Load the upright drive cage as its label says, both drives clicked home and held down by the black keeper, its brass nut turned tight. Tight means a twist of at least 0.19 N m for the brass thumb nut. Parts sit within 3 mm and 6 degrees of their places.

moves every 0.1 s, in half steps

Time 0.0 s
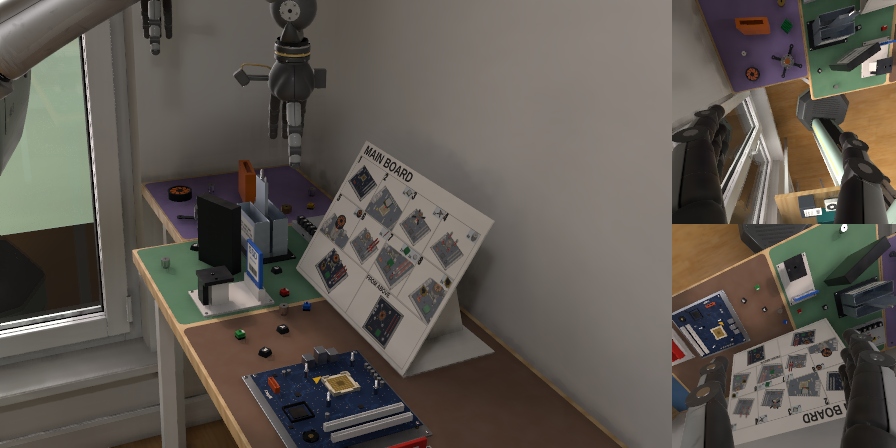C524 R487623597500600499484501599126t500425645i523574647m500574647r477574647e444536535 L412601693500600500517500401126t500576645i523426647m500426647r477426647e335518686

R497498496 L497498496
B501497494
B504490479
B506482462
B507479455
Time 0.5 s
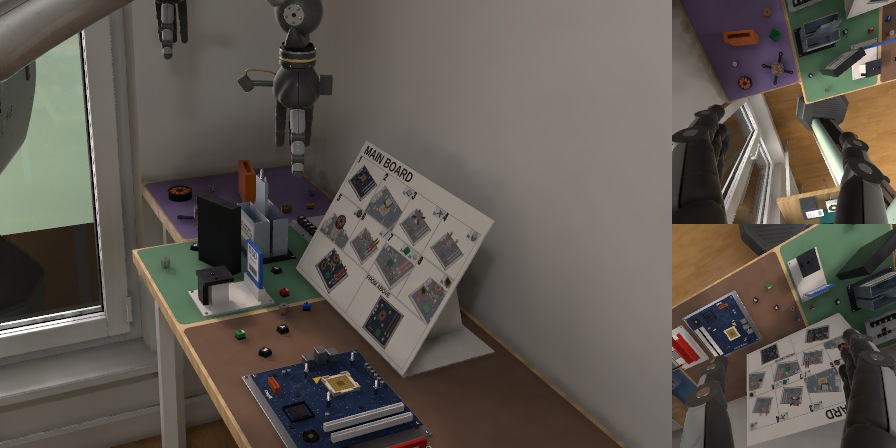C524 R491623582500600499492501600126t500425645i523574647m500574647r477574647e444536526 L424601684501600499509499400126t500576645i523426647m500426647r477426647e344518683

B507480459
B505487474
hold
hold
hold
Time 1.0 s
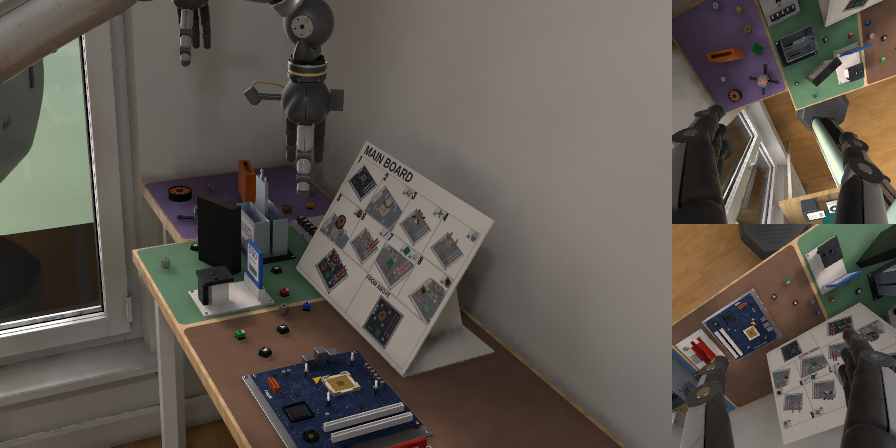C524 R493623568500600499498501600126t500425645i523574647m500574647r477574647e443536513 L433601674500600500503500400126t500576645i523426647m500426647r477426647e356518677

hold
hold
hold
hold
hold
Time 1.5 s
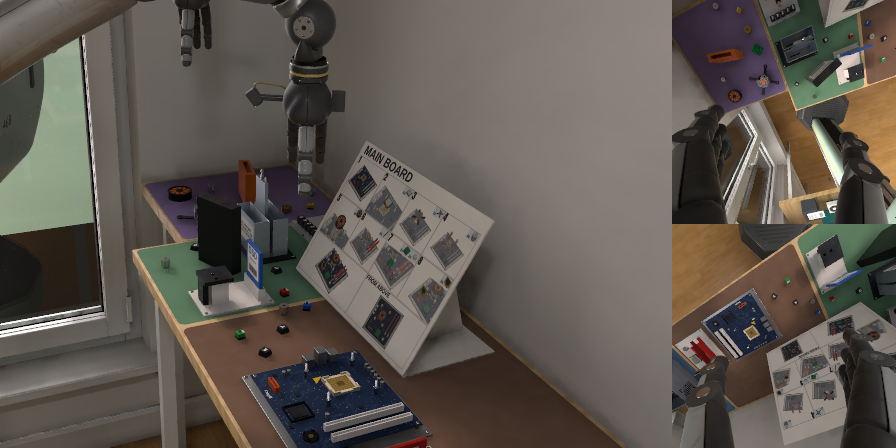C524 R494623567499600500498500600126t500425645i523574647m500574647r477574647e443536513 L434601673500600500502500400126t500576645i523426647m500426647r477426647e357518677

hold
hold
hold
L501498494500498500500
L499500496498494498500
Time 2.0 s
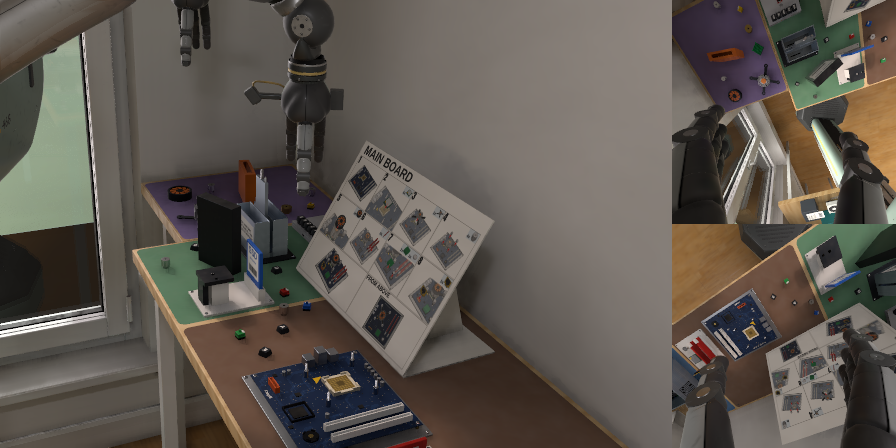C524 R494623568500600499498501600126t500425645i523574647m500574647r477574647e443536513 L433601674500600500504500400126t500576645i523426647m500426647r477426647e356518677

L498504500495490495500
R496498499 L499508504491484494500
L499510504489480494500
L501512504487478495500
L505516503484474493500
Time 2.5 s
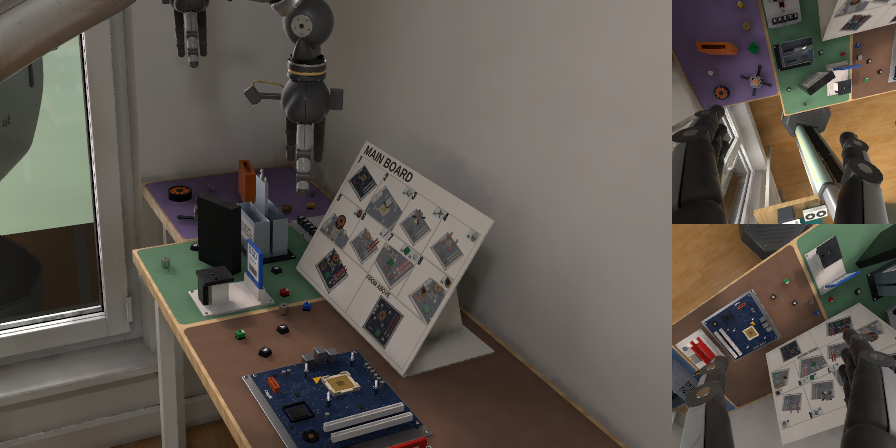C524 R494623568500600499498501600126t500425645i523574647m500574647r477574647e443536513 L434604675507599490521488403126t500576645i523426647m500426647r477426647e353524683

L508520500480470494500
L509522496478468494500
L513526493474466495500
L518530488472464496500
L523532483471464498500e500572541
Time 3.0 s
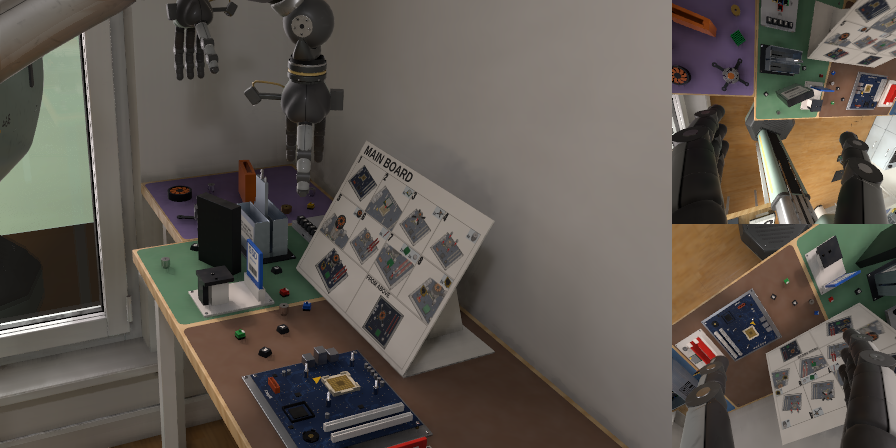C524 R494623568500600499498501600126t500425645i523574647m500574647r477574647e443536513 L439612674517594471549466420126t500576645i523426647m500426647r477426647e349539692

L529534473467464501500e509584543
L536536466464464503500e516586539
L540536457465466507500e526586535
L546532445463468510500e537586531
L550530434462470514500e547586527
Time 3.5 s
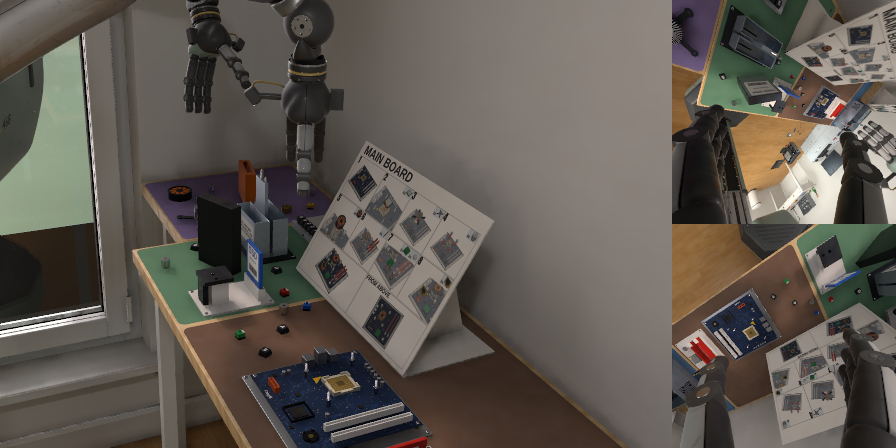C524 R494623568500600499498501600126t500425645i523574647m500574647r477574647e443536513 L450622663525581447573448455126t500576645i523426647m500426647r477426647e354562702

L553526423463472518500e561582520
L557520412466476522500e575576515
L558514404468480525500e583562507
L555508394473482526500e590554500
L554504387476484530500e599544494
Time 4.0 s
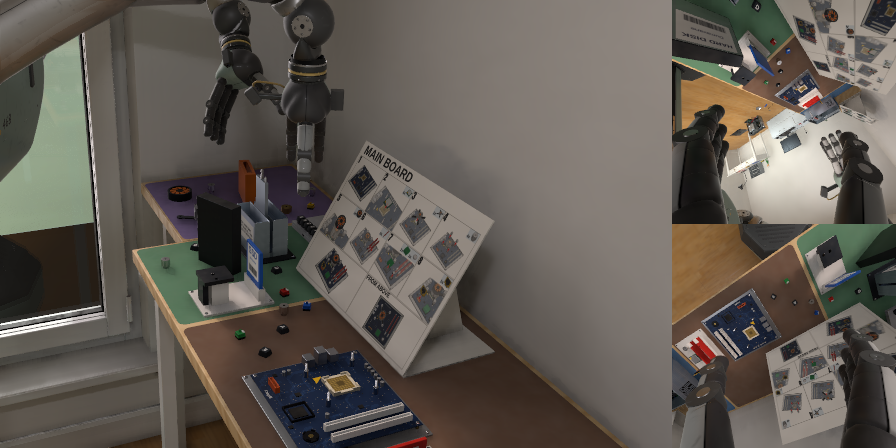C524 R494623568500600499498501600126t500425645i523574647m500574647r477574647e443536513 L466627637521567429590459487126t500576645i523426647m500426647r477426647e374581705

L546496386482488532500e605528484
L535494395489490533500e600510479
L522496410497490533500e589496475
L509500425503488534500e577482476
L499502445511488534500e568472475
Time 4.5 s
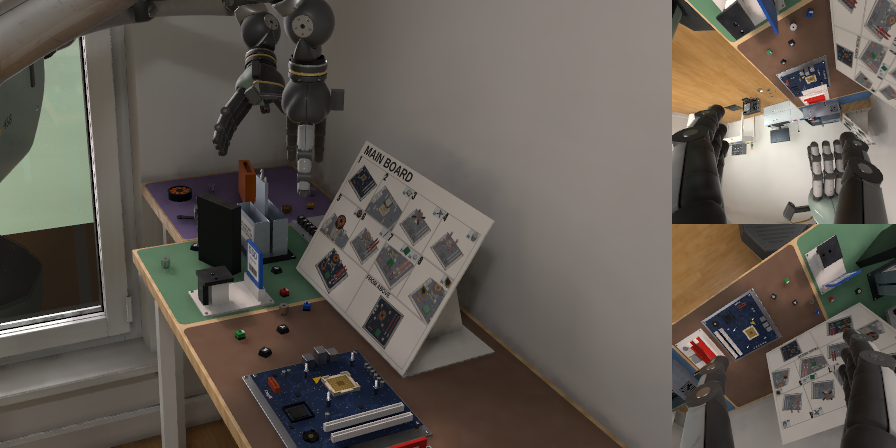C524 R494623568500600499498501600126t500425645i523574647m500574647r477574647e443536513 L474627612506568427599490499126t500576645i523426647m500426647r477426647e399582700

L495502458515486534500e560462473
L498502470519484531500e553458472
L498500480522484528500e550448467
L498500488526482525500e544440466
L499498496527478523500e538440466
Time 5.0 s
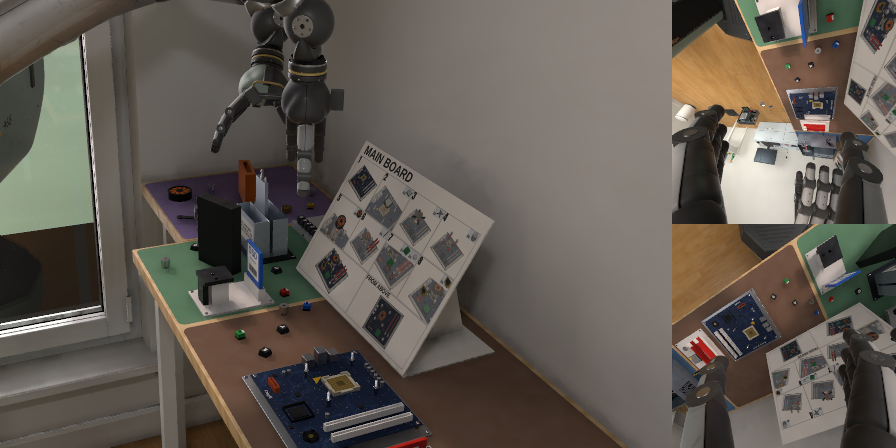C524 R494623568500600499498501600126t500425645i523574647m500574647r477574647e443536513 L473628607496581442597516516126t500576645i523426647m500426647r477426647e412569692

L501496506529474521500e530440467
L503494514530474518500e526436466
L503492524532472514500e517434466
L502488530531470512500e511436467
L502486536529470510500e506438468
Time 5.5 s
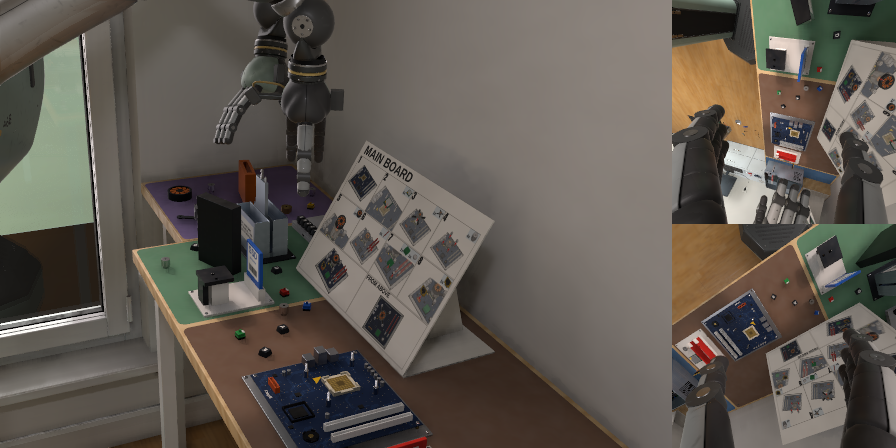C524 R494623568500600499498501600126t500425645i523574647m500574647r477574647e443536513 L475626613495593464586522546126t500576645i523426647m500426647r477426647e417552684

L502484540528470508500e502442469
L503480544528470506500e498446470
L501478545525472503500e494450473
L501476543523472501500e492452473
L498478541521474502500e493456475
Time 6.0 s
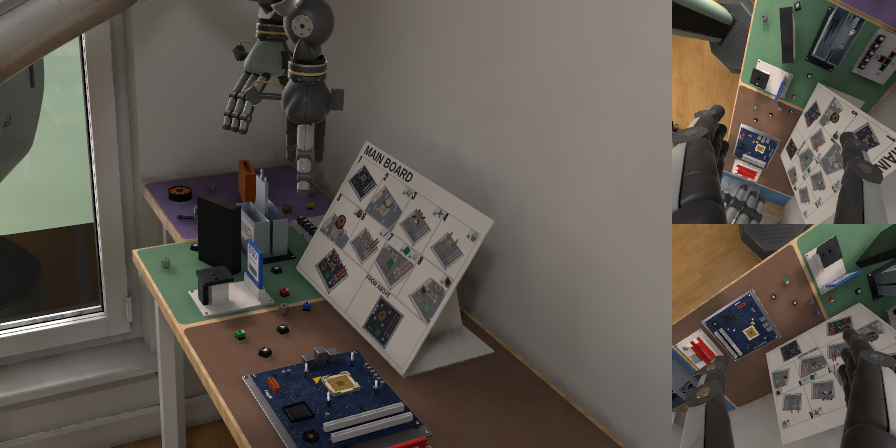C524 R494623568500600499498501600126t500425645i523574647m500574647r477574647e443536513 L476621626498599485569512571126t500576645i523426647m500426647r477426647e415538678

L498478539518476500500e493462477
L499478535516478499500e492468479
L500478531514480499500e494474481
L499480525512484499500e496478482
L498484519510488498500e497484486
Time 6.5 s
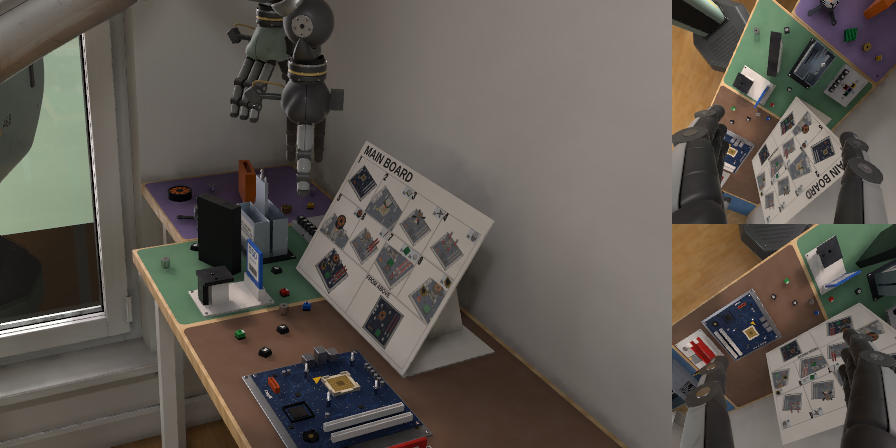C524 R494623568500600499498501600126t500425645i523574647m500574647r477574647e443536513 L476616636499600498555502584126t500576645i523426647m500426647r477426647e411530673

L496490511506492499500e498490490
L497494505504496499500e502494491
L498496500502498500500
hold
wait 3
L495498497
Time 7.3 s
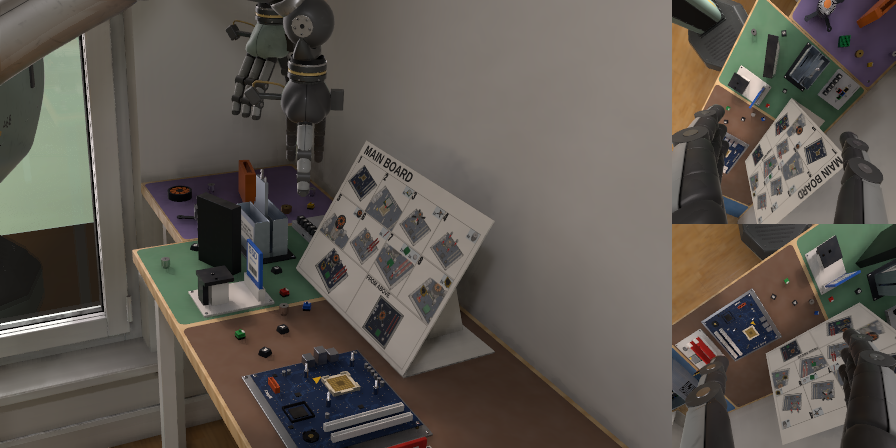C524 R494623568500600499498501600126t500425645i523574647m500574647r477574647e443536513 L476615637500600500552500585126t500576645i523426647m500426647r477426647e410528672

L495496495
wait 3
Li500497499r500497499
Li500489495r500489495
Li500482491r500482491
Li500481489r500481489
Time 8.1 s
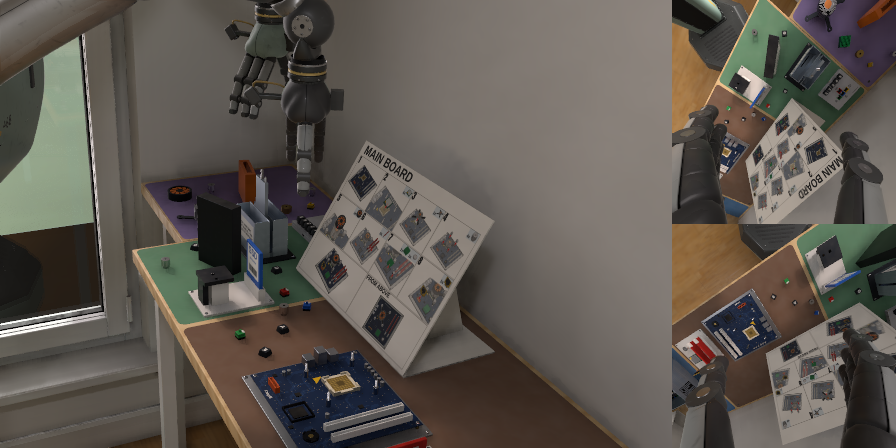C524 R494623568500600499498501600126t500425645i523574647m500574647r477574647e443536513 L476615637500600500552500585126t500576645i523417643m500426647r477417643e410528672

Li500484490r500484490
Li500489491r500489491
Li500491493r500491493
hold
Lt500499500m500501500
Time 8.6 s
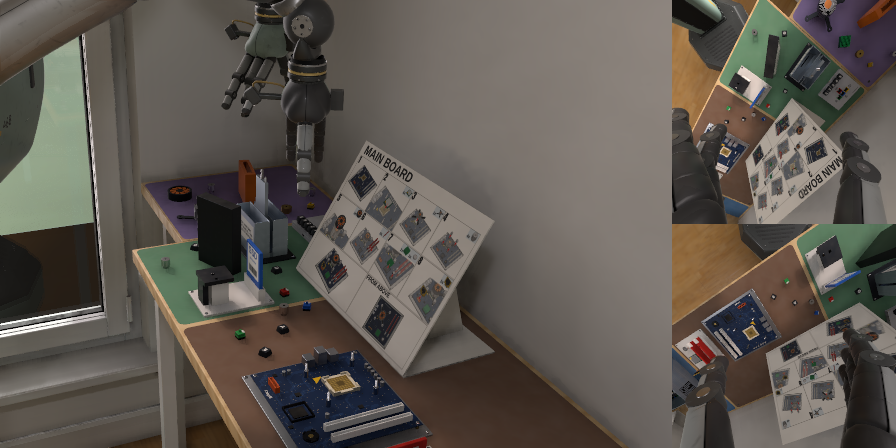C524 R494623568500600499498501600126t500425645i523574647m500574647r477574647e443536513 L476615637500600500552500585126t500576645i523398630m500426647r477398630e410528672

R502498491 L495506497t500496500m500504500
R511498483 L491516496t500495500m500505500
R522498471 L483534495t500495500m500505500
R534498458 L476556493t500496500m500505500
R535498460 L468578492t500496500
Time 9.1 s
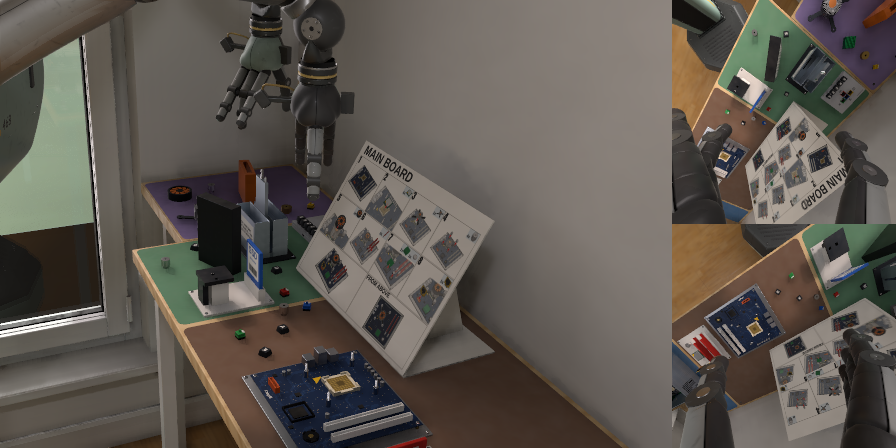C524 R499623562499600499498501600126t500425645i523574647m500574647r477574647e444537511 L473623636500600500552500585120t500570645i523397629m500432647r477397629e411532675

R522498471502500498500 L461596492t500496501m500507502e518560535
R511498483 L455608491t500502500m500499500e522576538
L455612491498500498500t500499499m500500499e520580535
R497498496500500500500 L457610491t500494501i500501501m500510501r500501501e519584531
L457608491t500500499m500498499e519584525
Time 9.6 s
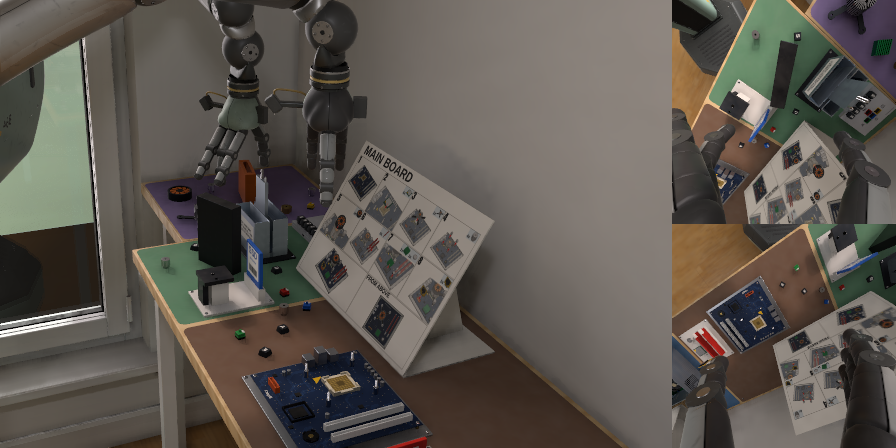C524 R503623558500600500498500600126t500425645i523574647m500574647r477574647e444537510 L462652634500600500552500586113t500567645i523397629m500437647r477397629e416551684

R497500496 L461596490t500500499i500501500m500498500r500501500e516578519
R497500496 L467580491t500502499
L476554495i500499499m500498499r500499499
L485532495i500496496r500496496e503526505
L491516496i500496496r500496496e503522504
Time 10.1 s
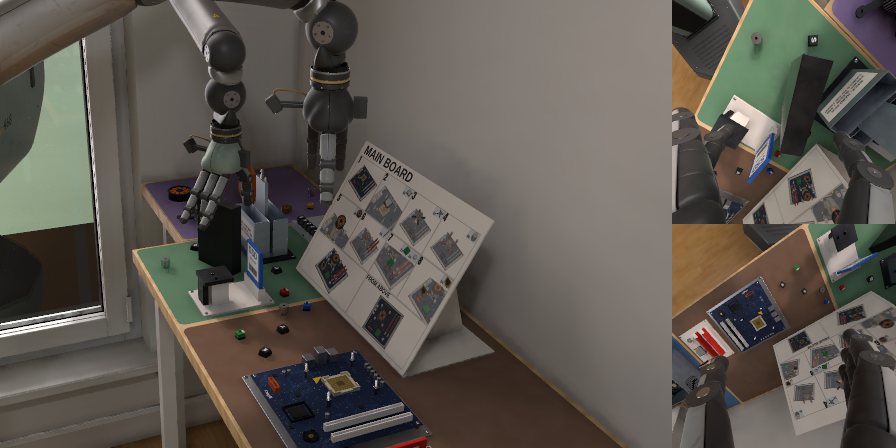C524 R503623558500600500498500600126t500425645i523574647m500574647r477574647e444537510 L455672633500600500552500586114t500567645i523400632m500435647r477400632e418565687

Li500496496r500496496e502512502
hold
L498498498
L498498498
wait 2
R495498495 L500498498
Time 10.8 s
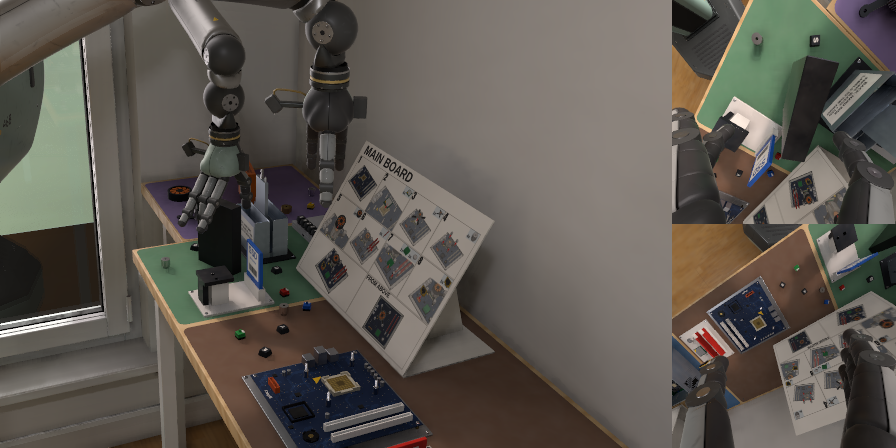C524 R503623558500600500498500600126t500425645i523574647m500574647r477574647e444537510 L455672633500600500552500586115t500567645i523400632m500435646r477400632e418566688

hold
hold
R495498497 L498498498
hold
L498496498500502500500
L496492501500514500500
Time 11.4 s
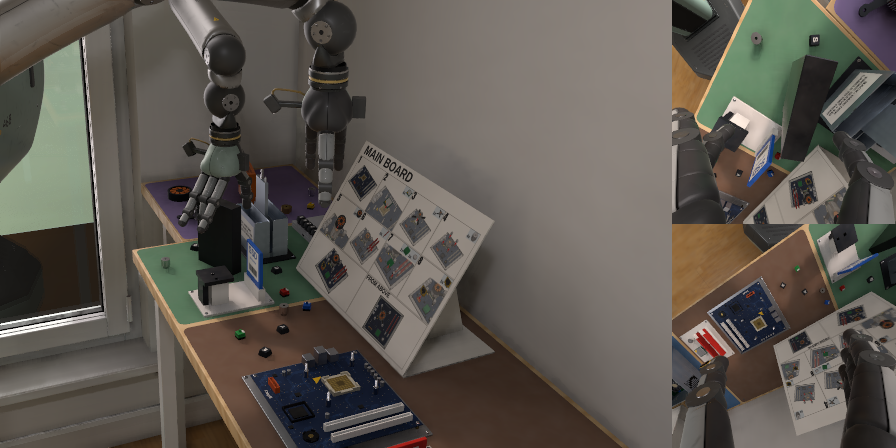C524 R502623558500600500498500600126t500425645i523574647m500574647r477574647e444537509 L455672633500600500552500585115t500567645i523400632m500435646r477400632e418566688

L495488503500532500500
L493480508500562500500e491488504
L492470512500590500500e483480508
L489466515500604500500e479478508
L487466515502610500500e478480511
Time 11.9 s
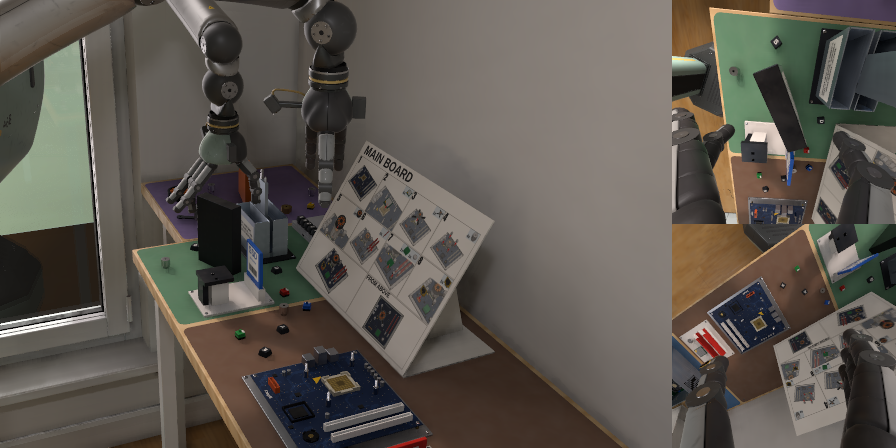C524 R502623558500600500498500600126t500425645i523574647m500574647r477574647e444537509 L454667636500600499589501546115t500567645i523400632m500435646r477400632e414563690

L489466515502612500500e478482511
L489468517500610500500e476488511
L490476512500598500500e480492510
L492484510500580500500e489494504
L493496506502550500500
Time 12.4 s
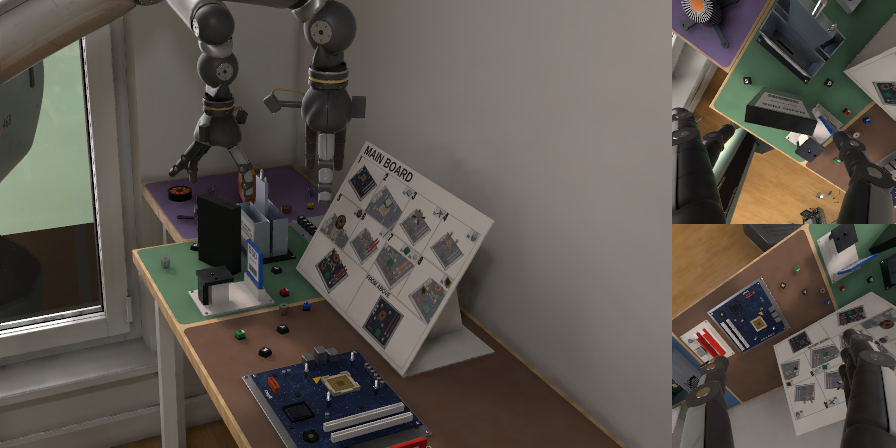C524 R502623558500600500498500600126t500425645i523574647m500574647r477574647e444537509 L451660640500600499585500447115t500567645i523400632m500435646r477400632e408560693

L496504501502522500500
L498506498500508500500
hold
hold
hold
L495506497
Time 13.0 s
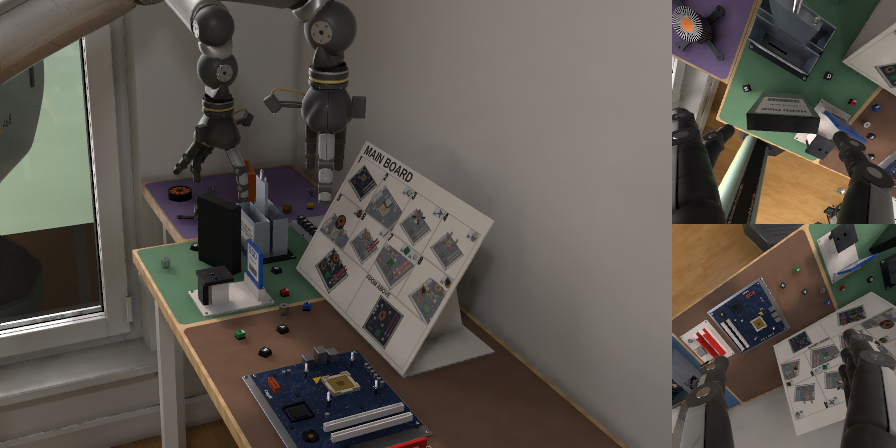C524 R502623558500600500498500600126t500425645i523574647m500574647r477574647e444537509 L451661641500600500578500438115t500567645i523400632m500435646r477400632e407560693

L493518497
L493530497500498500500
L497534496e511530502
L497532496
L498528498t500498500i500497497m500502500r500497497
